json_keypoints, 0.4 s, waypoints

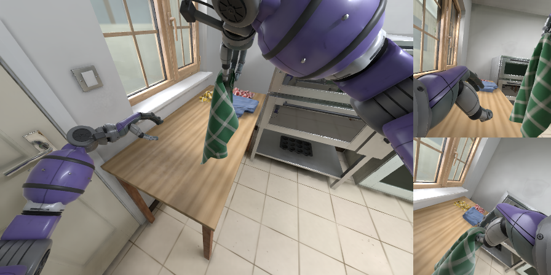R 569 -57 1254, 28 3 -96, 92 -28 26, 0, tips 18 40 123, 26 54 126, 5 55 126, -13 49 122. L 589 197 1047, 21 -79 -58, -88 11 -47, 57, tips 15 -11 124, 21 -83 126, 4 -83 125, -12 -83 122. Base. Head 0 40. Camera 150 0 1374, 77 0 -64, 0 -100 0
{"right": {"points": [535.4, -60.6, 1369.7, 559.4, -54.6, 1251.8, 577.9, -60.2, 1257.0], "thumb": [17.6, 40.4, 123.4], "index": [25.8, 54.1, 125.5], "middle": [4.6, 54.7, 125.6], "ring": [-12.8, 48.5, 122.0]}, "left": {"points": [564.6, 291.9, 1116.3, 555.3, 201.5, 1029.0, 623.1, 192.7, 1065.0], "thumb": [15.1, -10.8, 124.3], "index": [21.1, -82.8, 125.5], "middle": [3.9, -83.2, 125.5], "ring": [-12.4, -83.4, 121.9]}, "base": [0.0, 0.0, 0.000], "head": [0.002, 0.698]}

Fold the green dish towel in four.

{"right": {"points": [531.4, -57.8, 1377.1, 557.9, -53.0, 1259.7, 576.3, -58.5, 1265.3], "thumb": [18.6, 67.0, 110.7], "index": [19.7, 36.8, 117.5], "middle": [4.7, 45.1, 120.7]}, "left": {"points": [557.3, 289.4, 1086.6, 548.1, 190.1, 1009.4, 620.1, 191.0, 1038.7], "thumb": [15.1, -10.5, 124.3], "index": [21.1, -83.2, 125.5], "middle": [4.0, -83.4, 125.5], "ring": [-12.3, -83.6, 121.9]}, "base": [-0.1, -0.1, 0.000], "head": [0.002, 0.697]}
